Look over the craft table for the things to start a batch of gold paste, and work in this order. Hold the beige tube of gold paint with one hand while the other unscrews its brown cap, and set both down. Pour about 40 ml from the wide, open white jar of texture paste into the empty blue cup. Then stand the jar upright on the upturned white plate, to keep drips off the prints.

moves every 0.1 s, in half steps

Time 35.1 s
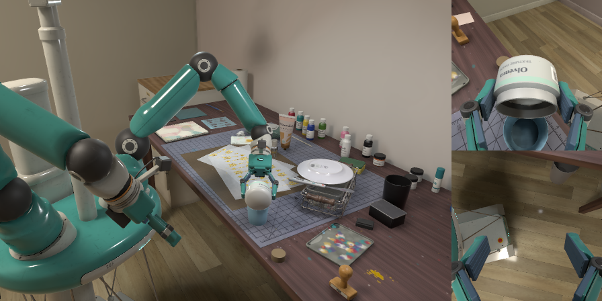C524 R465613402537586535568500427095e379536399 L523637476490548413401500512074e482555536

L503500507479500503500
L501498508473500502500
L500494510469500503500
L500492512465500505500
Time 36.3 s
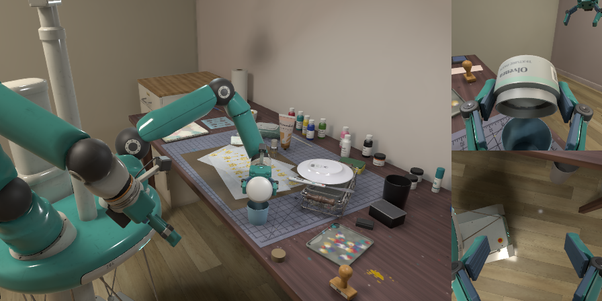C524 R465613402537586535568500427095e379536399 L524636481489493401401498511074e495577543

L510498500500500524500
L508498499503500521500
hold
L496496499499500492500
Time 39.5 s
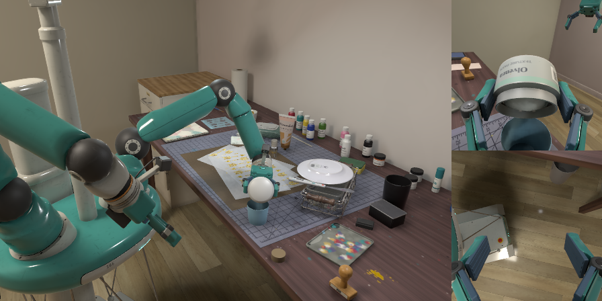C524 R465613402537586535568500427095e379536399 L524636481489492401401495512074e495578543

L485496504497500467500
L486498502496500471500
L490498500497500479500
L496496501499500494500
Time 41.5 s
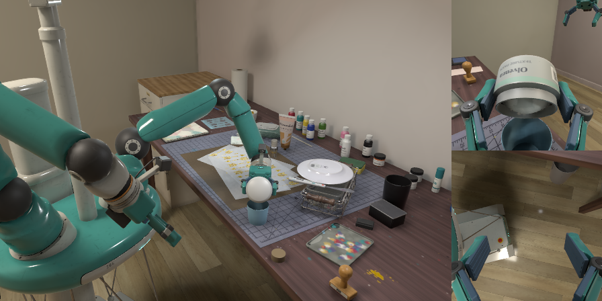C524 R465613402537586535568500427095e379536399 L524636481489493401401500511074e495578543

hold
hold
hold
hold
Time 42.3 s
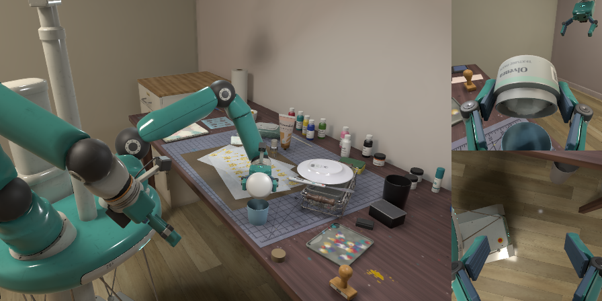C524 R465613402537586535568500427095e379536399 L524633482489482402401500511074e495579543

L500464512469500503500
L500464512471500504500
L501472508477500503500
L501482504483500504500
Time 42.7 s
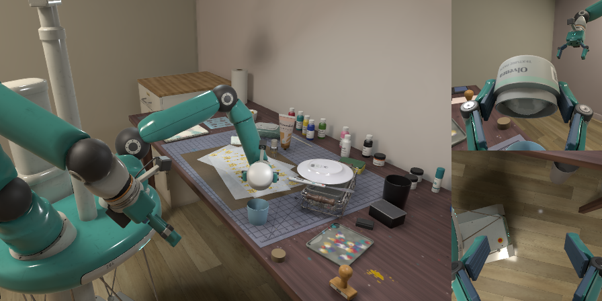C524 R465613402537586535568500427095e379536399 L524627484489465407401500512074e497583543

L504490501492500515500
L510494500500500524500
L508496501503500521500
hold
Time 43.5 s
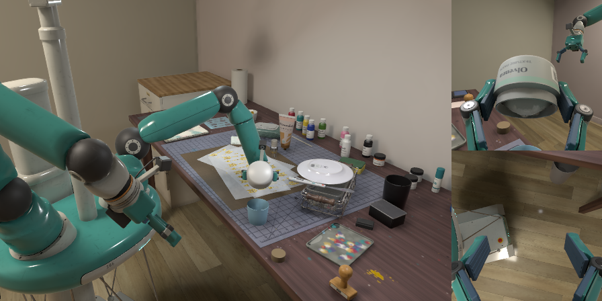C524 R465613402537586535568500427095e379536399 L524626484488462408401503511074e498584543

L488498502496500473500
L492498501498500484500
L498496500500500500500
L504496499502500514500
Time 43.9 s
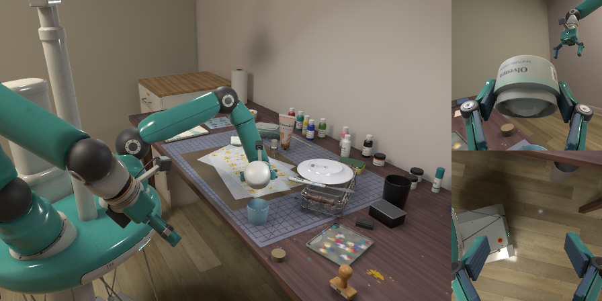C524 R465613402537586535568500427095e379536399 L523626484485462409401511511074e498584543

L512496500504500527500
L514496500503500533500
L512498500503500531500
L510498500503500523500
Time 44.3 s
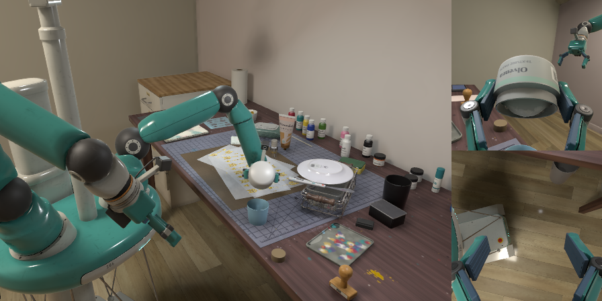C524 R465613402537586535568500427095e379536399 L525626484493463407401489512074e497583543

L502498500501500508500
L496496501499500494500
L490496502497500477500
L486496502497500469500
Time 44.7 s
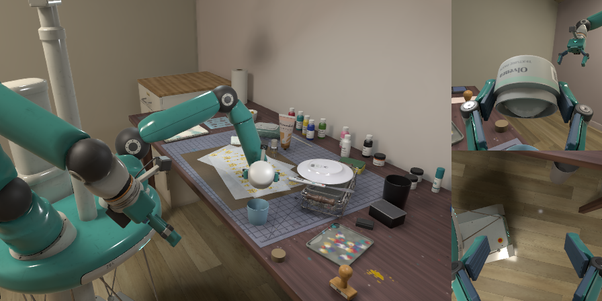C524 R465613402537586535568500427095e379536399 L524626484490463408401497512074e497583543

L484498502495500467500
L486498502496500471500
hold
L500496500500500500500
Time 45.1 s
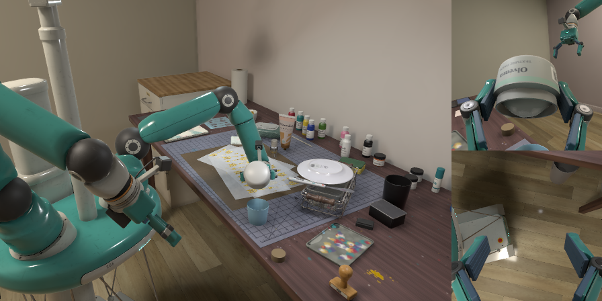C524 R465613402537586535568500427095e379536399 L522626484485463408401513511074e498584543

L506496499502500514500
L510496498502500527500
L512496498503500533500
L512498500503500531500
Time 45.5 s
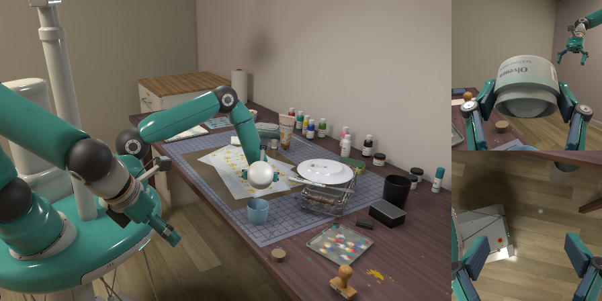C524 R465613402537586535568500427095e379536399 L525626484491463408401494512074e497584543

L510498502503500521500
L504498501
L496496499499500492500
L490496500497500479500
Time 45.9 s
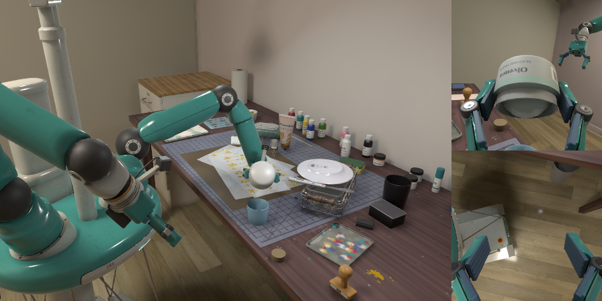C524 R465613402537586535568500427095e379536399 L525626484492463407401492512074e497583543

L486496502494500471500
L483498504495500467500
L486498502496500473500
L492496501498500484500
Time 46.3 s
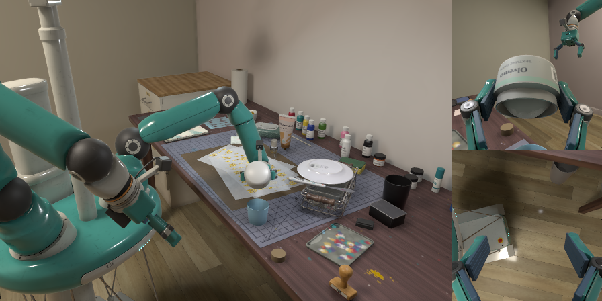C524 R465613402537586535568500427095e379536399 L522626484485462409401512511074e498584543

L500496500500500500500
L506496499502500514500
L510496500502500527500
L514496500503500533500
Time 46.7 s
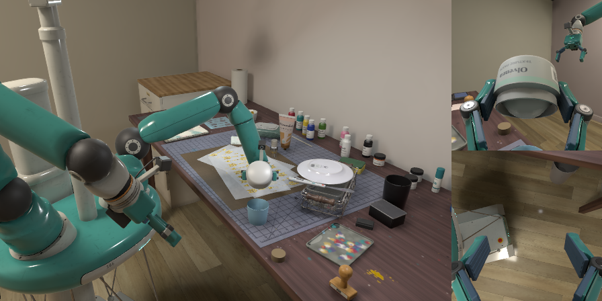C524 R465613402537586535568500427095e379536399 L524626484489462408401500512074e498584543

L512498500503500531500
L508498499503500523500
L502498500501500506500
L496496501499500492500
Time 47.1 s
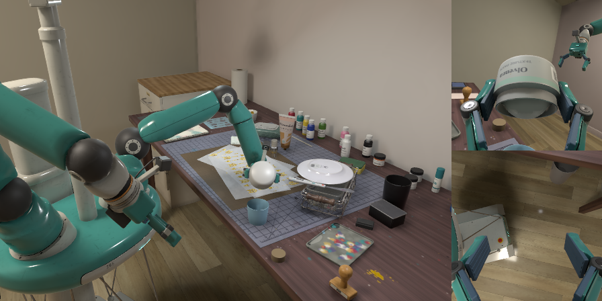C524 R465613402537586535568500427095e379536399 L526626484493463407401488512074e497583543

L490496500497500479500
L486496502497500469500
L484498502497500467500
L486498502496500473500
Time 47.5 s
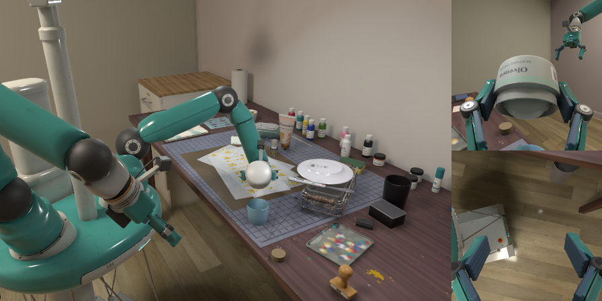C524 R465613402537586535568500427095e379536399 L523626484486463408401509512074e498584543

L492498501498500486500
L500496500500500498500
L506496499502500514500
L510496500502500525500
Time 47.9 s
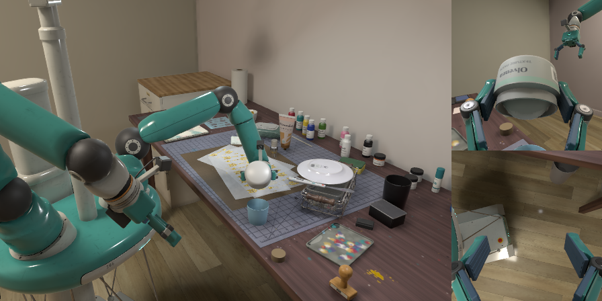C524 R465613402537586535568500427095e379536399 L523626484487463408401506512074e498584543

L508496499501500518500
hold
L500498500500500502500
hold
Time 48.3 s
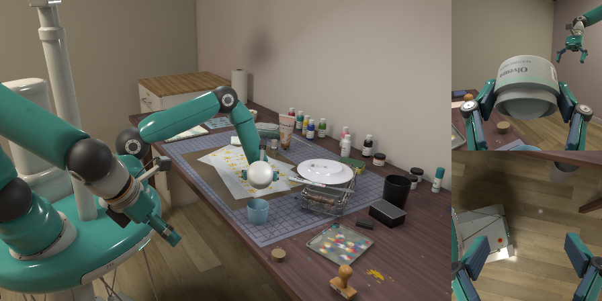C524 R465613402537586535568500427095e379536399 L524626484489462408401500512074e498584543

hold
L498496502
hold
hold
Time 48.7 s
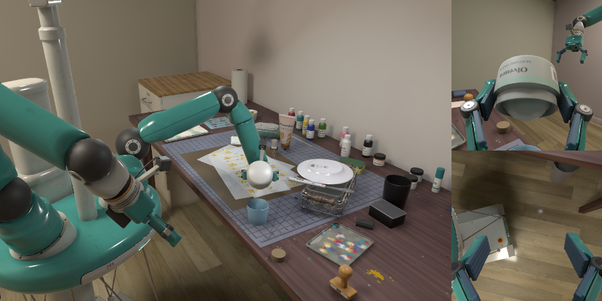C524 R465613402537586535568500427095e379536399 L524626484489462408401500512074e498584543

hold
hold
hold
hold
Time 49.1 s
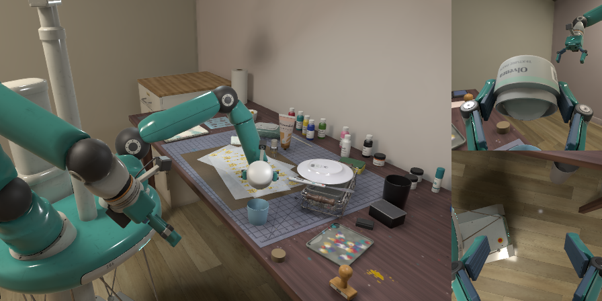C524 R465613402537586535568500427095e379536399 L524626484489462408401500512074e498584543

hold
hold
hold
L500488502492500501500
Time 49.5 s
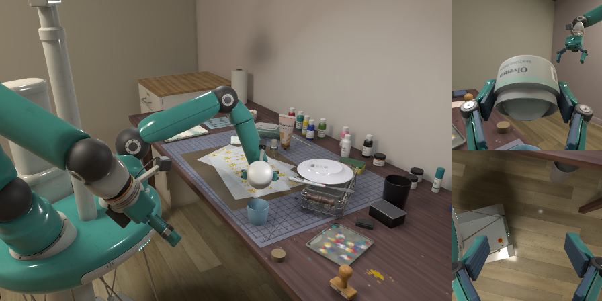C524 R465613402537586535568500427095e379536399 L524626484489462408401500512074e498584543

L499480504484500502500
L501478506482500501500
L501480506483500504500
L506488503490500515500
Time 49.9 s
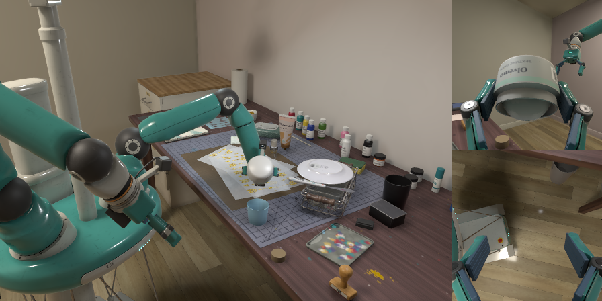C524 R465613402537586535568500427095e379536399 L524622485491451413401499512074e499586542

L508494501496500526500
L508496499501500520500
L502496500
L494496501500500490500
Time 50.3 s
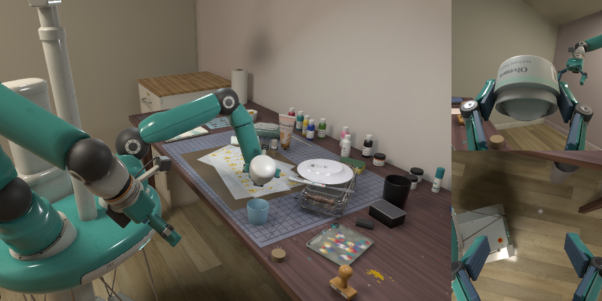C524 R465613402537586535568500427095e379536399 L526622485496450413401488512074e498585542

L488498502498500475500
L486498502495500467500
L486498502495500467500
L488496500498500475500
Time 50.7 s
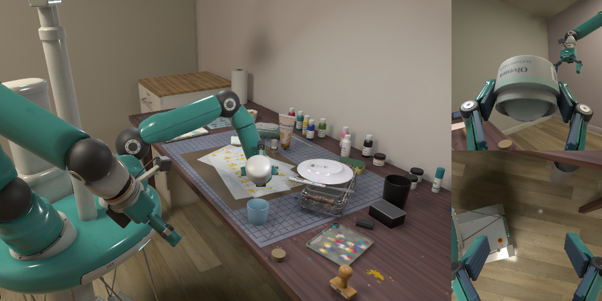C524 R465613402537586535568500427095e379536399 L523622486485450415401510512074e499587541

hold
L502496500501500506500
L510496502503500523500
L514498500503500533500
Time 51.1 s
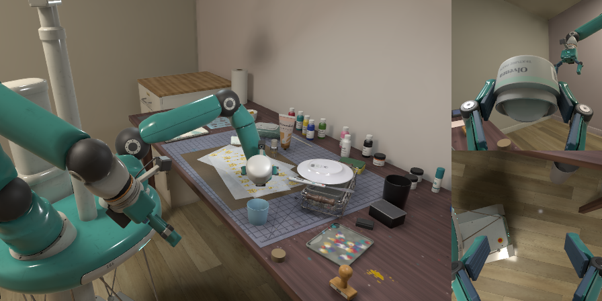C524 R465613402537586535568500427095e379536399 L524622486489450414401502512074e499587542

L512498498503500533500
L508498499502500525500
L506496501502500514500
L498496502500500498500
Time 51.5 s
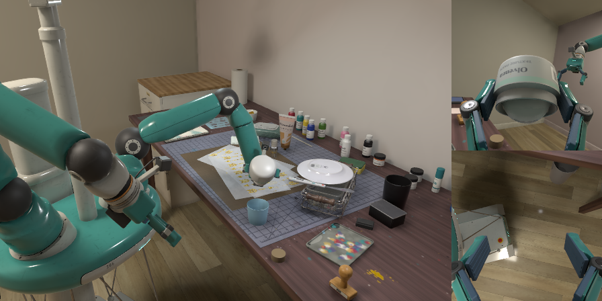C524 R465613402537586535568500427095e379536399 L526622485496450413402487512074e498585542

L492496501497500481500
L486496500497500469500
L484498502495500465500
L486498502496500471500
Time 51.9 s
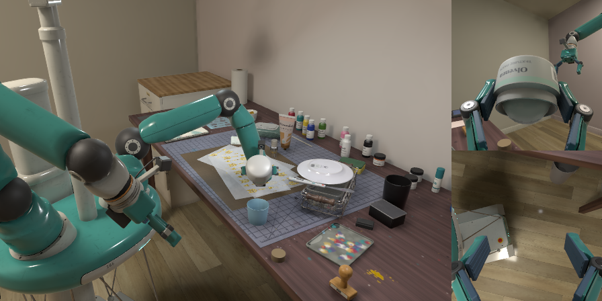C524 R465613402537586535568500427095e379536399 L523622486486450415401509512074e499587542

L492498501496500483500
L500496500500500500500
L506496499502500514500
L510496500504500529500
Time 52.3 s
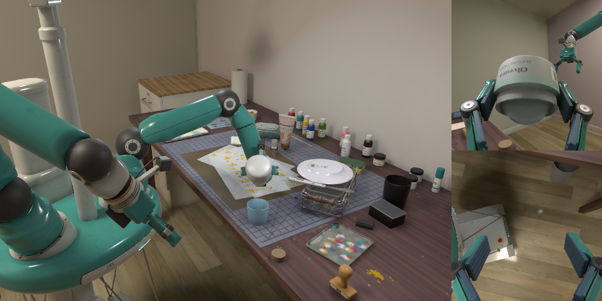C524 R465613402537586535568500427095e379536399 L524622485487450414401506512074e499587541

L512496500503500535500
L512496500503500531500
L508498499503500521500
L500498500502500502500
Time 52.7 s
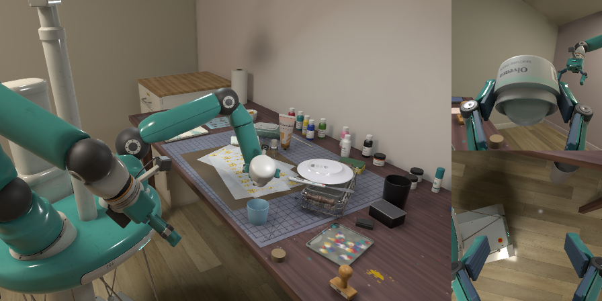C524 R465613402537586535568500427095e379536399 L526622485497450413402486512074e498585542

L494498501498500488500
L488496502496500473500
L486496502495500467500
L486496502497500469500
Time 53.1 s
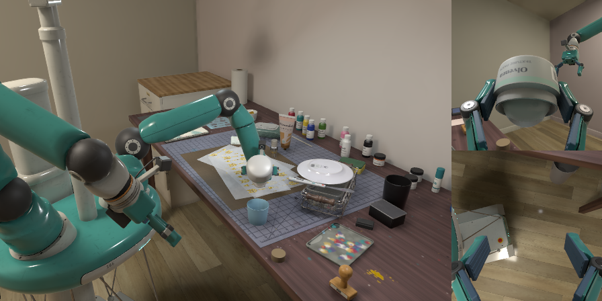C524 R465613402537586535568500427095e379536399 L524622486487450414401506512074e499586542

L488498500497500477500
L496498499499500492500
L504496501501500508500
L510496500503500523500
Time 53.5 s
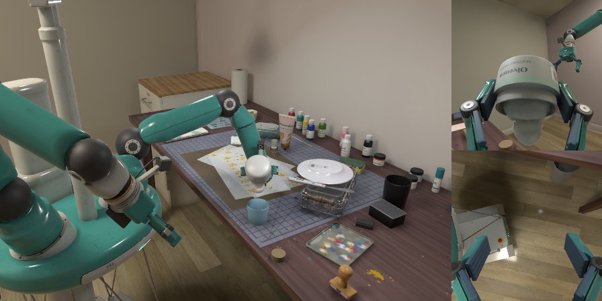C524 R465613402537586535568500427095e379536399 L523622486486450415401508512074e499587541

L512496500503500531500
L512498500503500533500
L510498500502500527500
hold
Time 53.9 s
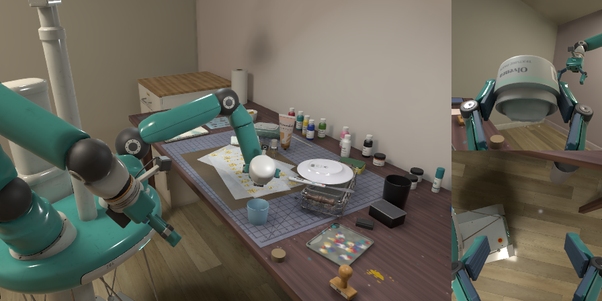C524 R465613402537586535568500427095e379536399 L526622485496450413402487512074e498586542

L496496499499500496500
L490496500497500479500
L486496502497500467500
L484498502497500465500
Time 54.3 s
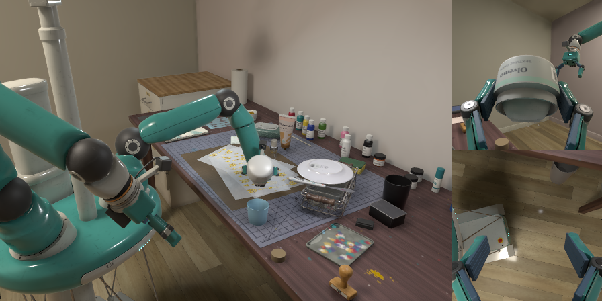C524 R465613402537586535568500427095e379536399 L524622485488450414401504512074e499586542

L486498502496500471500
hold
L500496500500500502500
L508496499502500516500
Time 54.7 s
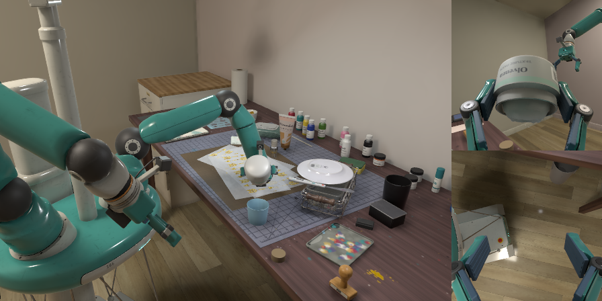C524 R465613402537586535568500427095e379536399 L523622485485450415401510512074e499587541

L512496500504500529500
L512498500505500533500
L512498500503500531500
L508498499501500518500
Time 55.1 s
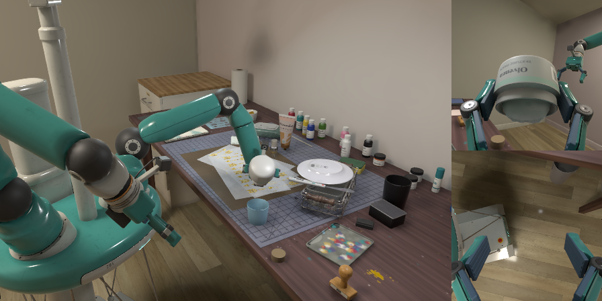C524 R465613402537586535568500427095e379536399 L526622485496450413401488512074e498586542

L500496500499500504500
L492496501498498486500
L488496502498500473500
L492496501497500479500
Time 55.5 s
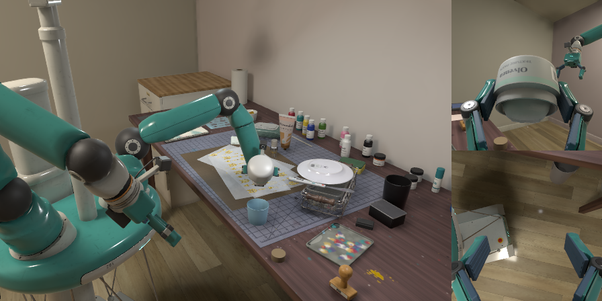C524 R465613402537586535568500427095e379536399 L524622485491450414401499512074e499586542

hold
hold
L498498502
hold
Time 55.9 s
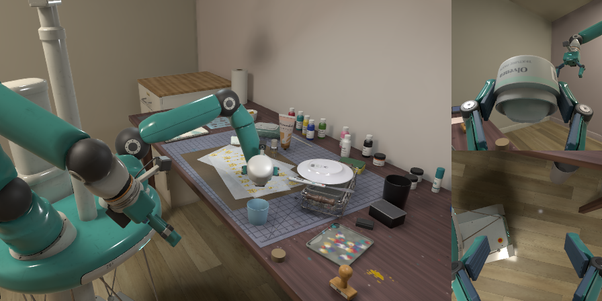C524 R465613402537586535568500427095e379536399 L524622485490450414401500511074e499586542

hold
hold
hold
hold
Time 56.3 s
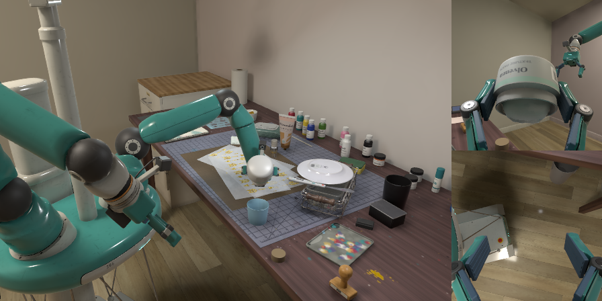C524 R465613402537586535568500427095e379536399 L524622486490450414401500511074e499586542

hold
hold
hold
L504496499502500514500
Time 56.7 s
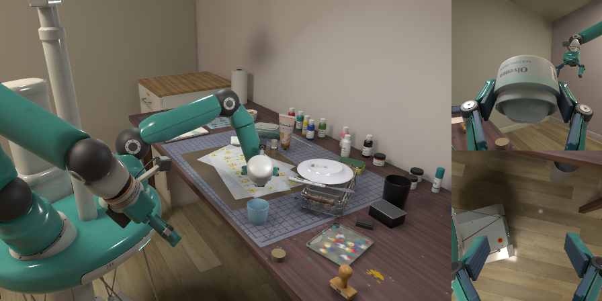C524 R465613402537586535568500427095e379536399 L524622485491450414401499511074e499586542

L510496500504500527500
L508498499503500521500
L502498500499500504500
L494496501498500486500
